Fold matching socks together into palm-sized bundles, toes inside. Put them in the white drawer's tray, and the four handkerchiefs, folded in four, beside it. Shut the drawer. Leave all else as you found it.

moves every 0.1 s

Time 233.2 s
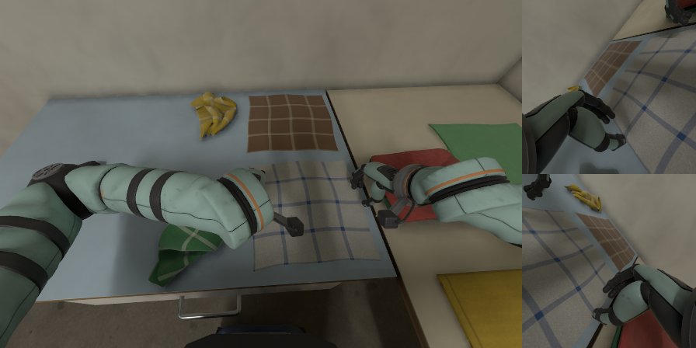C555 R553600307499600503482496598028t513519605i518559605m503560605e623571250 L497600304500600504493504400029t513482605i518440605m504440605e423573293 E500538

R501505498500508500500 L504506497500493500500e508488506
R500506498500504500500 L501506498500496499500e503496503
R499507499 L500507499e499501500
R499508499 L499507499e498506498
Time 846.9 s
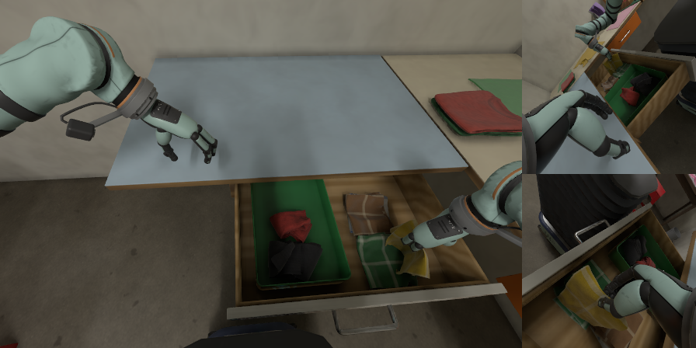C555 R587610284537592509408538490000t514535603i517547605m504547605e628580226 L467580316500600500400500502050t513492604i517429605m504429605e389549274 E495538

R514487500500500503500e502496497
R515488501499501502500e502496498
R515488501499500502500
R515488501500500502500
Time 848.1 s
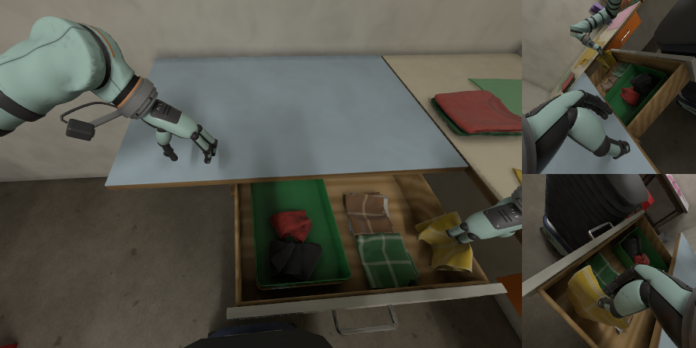C555 R605604286530595509405530490000t514535603i517547605m504547605e630576220 L467580316500600500400500502050t513492604i517429605m504429605e389549275 E495538

R507502500e498505502
R504501500
hold
R500498499
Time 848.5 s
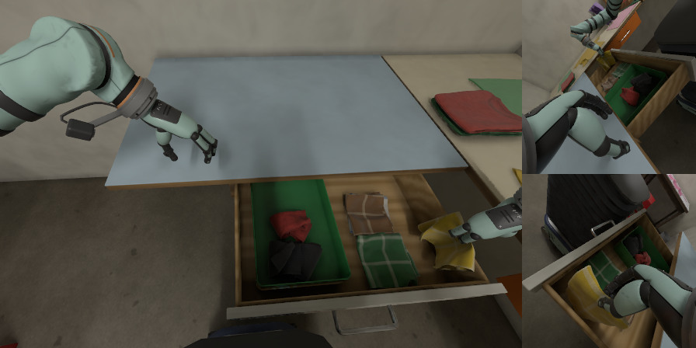C555 R607605286530595508405531490000t514535603i517547605m504547605e629577220 L467580316500600500400500502050t513492604i517429605m504429605e389549275 E495538

hold
hold
hold
hold
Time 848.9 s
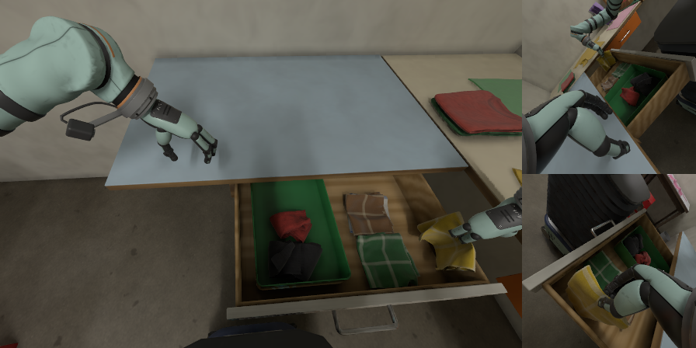C555 R607605286530595508405531490000t514535603i517547605m504547605e629577220 L467580316500600500400500502050t513492604i517429605m504429605e389549275 E495538

hold
hold
hold
hold
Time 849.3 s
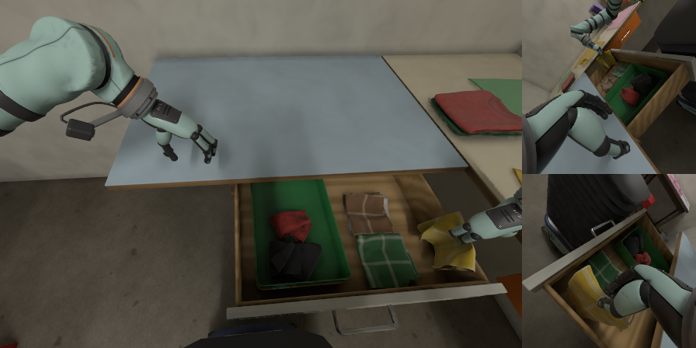C555 R607605286530595508405531490000t514535603i517547605m504547605e629577220 L467580316500600500400500502050t513492604i517429605m504429605e389549275 E495538

hold
hold
hold
R499500501500499500500
R499502504500497500500
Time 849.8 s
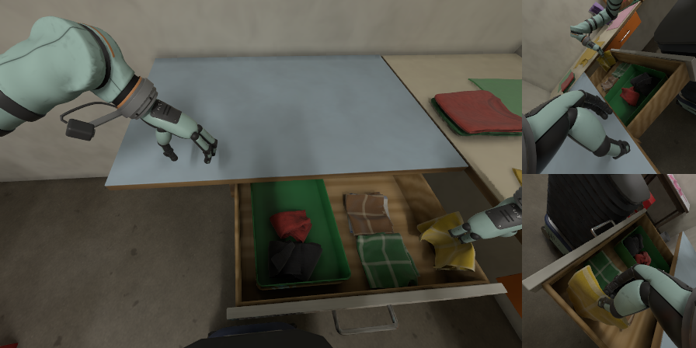C555 R607606287530595509405531489000t514535603i517547605m504547605e629577220 L467580316500600500400500502050t513492604i517429605m504429605e389549275 E495538

R500505507500496500500
R500507509500496500500
R499508507500496500500
R499507505501496499500
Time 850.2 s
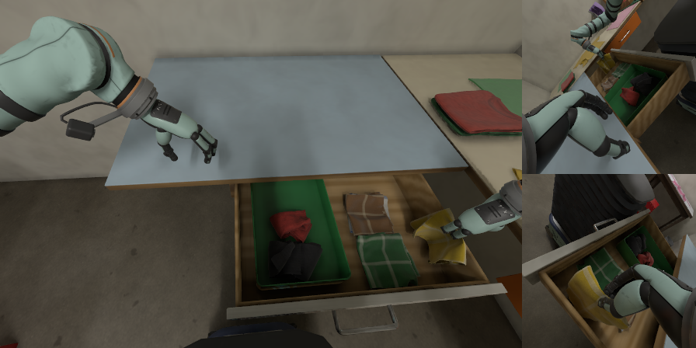C555 R607609290529595510406530483000t514535603i517547605m504547605e628579224 L467580316500600500400500502050t513492604i517429605m504429605e389549274 E495538

R499507503501497499500
R499507501
R498507500501499499500
R498506499
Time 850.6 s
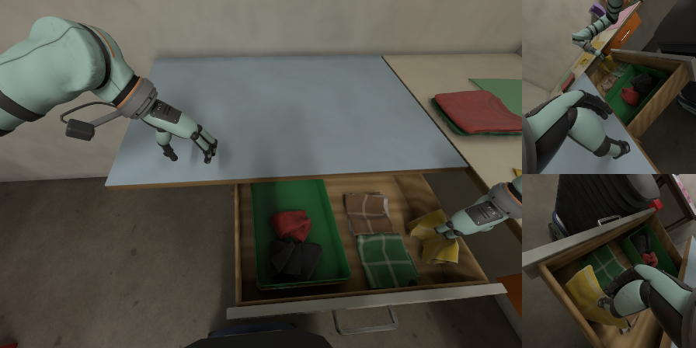C555 R607613291530595512407532481000t514535603i517547605m504547605e627582225 L467580316500600500400500502050t513492604i517429605m504429605e389549274 E495538

R496505497500499499500
R493504495500500498500e496508500
R491503494
R490502493
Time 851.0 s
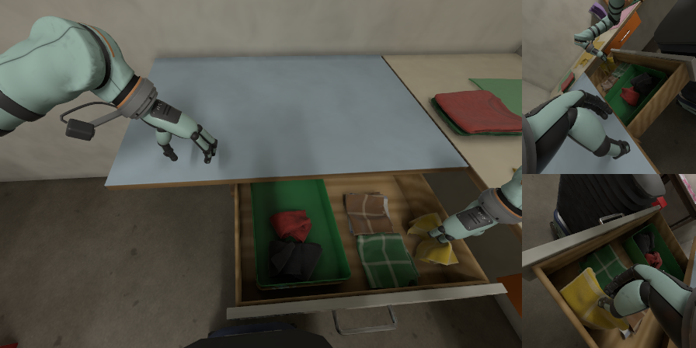C555 R604616290532594512408534481000t514535603i517547605m504547605e625585224 L467580316500600500400500502050t513492604i517429605m504429605e389549274 E495538

R489501492500500499500
R488500493
R487499494501500499500
R487499494501500498500
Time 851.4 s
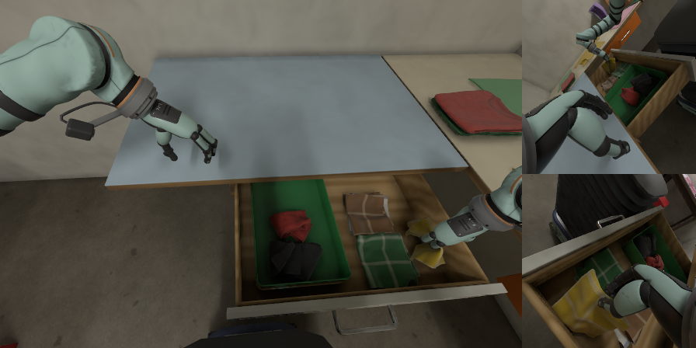C555 R599617287533593513408535481000t514535603i517547605m504547605e625586222 L467580316500600500400500502050t513492604i517429605m504429605e389549275 E495538

R487499494500500498500
R486500494500500498500
R485500495e497505503
R485500495501501499500e497506504
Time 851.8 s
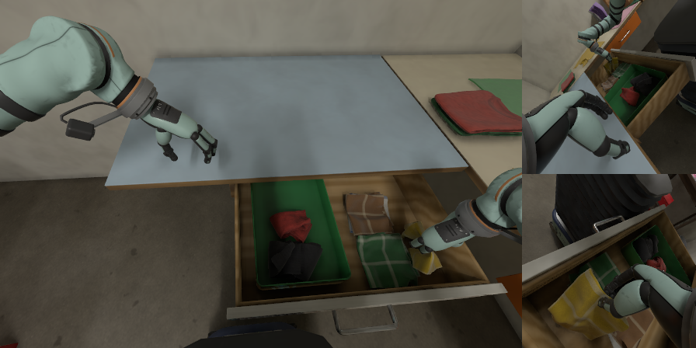C555 R593617285536592513410538481000t514535603i517547605m504547605e624587223 L467580316500600500400500502050t513492604i517429605m504429605e389549275 E495538

R485500495501501498500e498503505
R485501496500501498500e498503506
R485503497500501498500
R485505496501501498500
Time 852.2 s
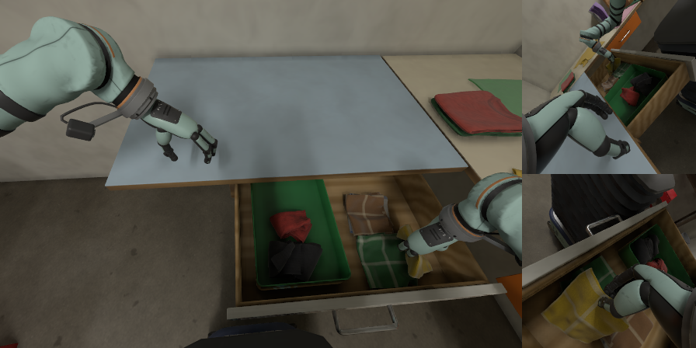C555 R587619284540591513411541483000t514535603i517547605m504547605e624588225 L467580316500600500400500502050t513492604i517429605m504429605e389550275 E495538

R486506496501501497500
R487508497
R487509498500500498500
R487509498501500497500
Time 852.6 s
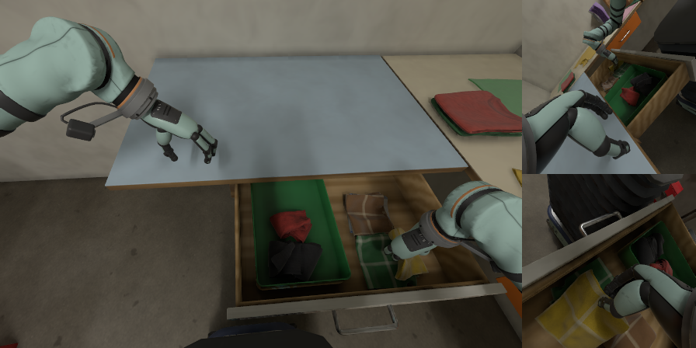C555 R581623283544589513412545484000t514535603i517547605m504547605e622591227 L467580316500600500400500502050t513492604i517429605m504429605e389550275 E495538

R488509497501500497500
R488509497501500498500
R489509498501500498500e491512506
R489508498500500498500e491512506
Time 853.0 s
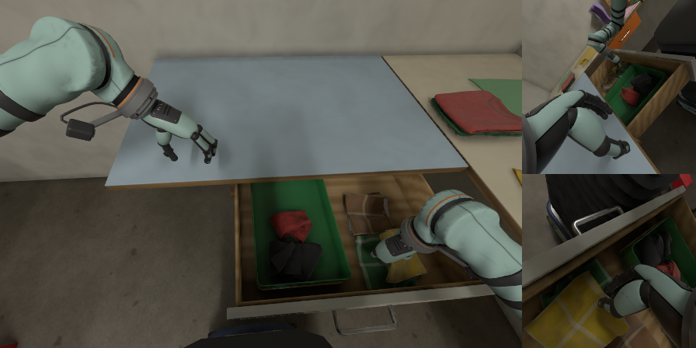C555 R576627283547587514414549485000t514535603i517547605m504547605e619595228 L467580316500600500400500502050t513492604i517429605m504429605e389549275 E495538

R489508498500500498500
R490508498501500498500
R492507498501500498500
R495504499
